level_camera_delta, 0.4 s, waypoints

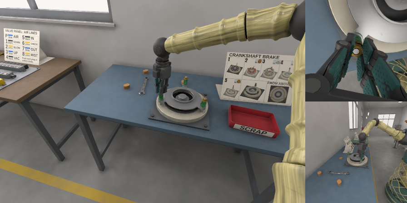R 48 462 683, 1 100 0, 65 0 -76, 15. Base. Camera 608, 0 62 78, 100 0 0

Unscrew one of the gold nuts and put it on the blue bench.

R500500499499400500486 B500500500
